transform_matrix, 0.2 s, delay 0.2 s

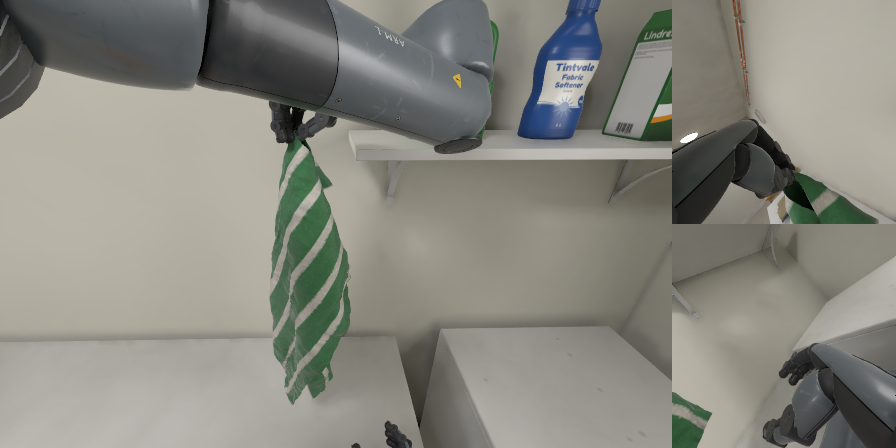R 491 -26 964, 83 54 -14, 54 -84 1, 61, tips 17 8 124, 27 86 125, 6 86 125, -16 86 121. L 568 123 1557, 19 57 -80, -24 -76 -60, 0, tips 18 -41 123, 24 -51 125, 6 -45 123, -13 -47 121. Base. Head 7 26. Camera 141 11 1622, 89 11 -44, 12 -99 0
right matrix: 0.114 0.542 0.833 0.491 0.083 -0.840 0.536 -0.026 0.990 0.008 -0.141 0.964; gripper: 0.061; thumb: 0.017 0.008 0.124; index: 0.027 0.086 0.125; middle: 0.006 0.086 0.125; ring: -0.016 0.086 0.121
left matrix: 0.952 -0.236 0.193 0.568 -0.305 -0.765 0.568 0.123 0.013 -0.599 -0.800 1.557; gripper: 0.000; thumb: 0.018 -0.041 0.123; index: 0.024 -0.051 0.125; middle: 0.006 -0.045 0.123; ring: -0.013 -0.047 0.121
base: 0.000 0.000 0.000
head: 0.121 0.452

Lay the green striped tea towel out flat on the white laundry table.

right matrix: 0.118 0.493 0.862 0.474 0.076 -0.870 0.487 -0.005 0.990 0.008 -0.141 0.965
left matrix: 0.992 -0.105 0.075 0.564 -0.129 -0.817 0.562 0.118 0.002 -0.567 -0.824 1.559; thumb: 0.021 -0.069 0.110; index: 0.023 -0.033 0.117; middle: 0.006 -0.039 0.120
